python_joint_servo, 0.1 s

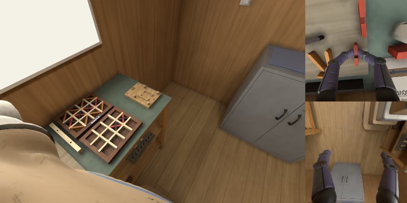R joints -15 133 18 136 -56 26 67, 262 -374 344, 0 0 -100, 0 100 0, 126, tips 0 -74 146, 0 74 147. L joints -47 58 -112 52 64 -7 93, -290 559 33, 0 -1 -100, -99 16 0, 4, tips 0 10 146, 0 -11 147. Torso joints 625. Base. Head 31 49. Camera 78 41 692, 56 34 -75, 52 -85 0
right.servo_j([-0.269, 2.325, 0.318, 2.371, -0.983, 0.449, 1.167])
right.gripper.move(0.126)
right.move_thumb(0.000, -0.074, 0.146)
right.move_index(0.000, 0.074, 0.147)
left.servo_j([-0.825, 1.011, -1.950, 0.901, 1.125, -0.116, 1.619])
left.gripper.move(0.004)
left.move_thumb(0.000, 0.010, 0.146)
left.move_index(0.000, -0.011, 0.147)
torso.move(0.625)
base.move(0.000, 0.000, 0.000)
head.move(0.549, 0.851)

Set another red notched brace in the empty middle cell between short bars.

left.servo_j([-0.825, 1.024, -1.955, 0.928, 1.134, -0.121, 1.605])
left.gripper.move(0.000)
left.move_thumb(0.000, -0.019, 0.127)
left.move_index(0.000, 0.030, 0.116)
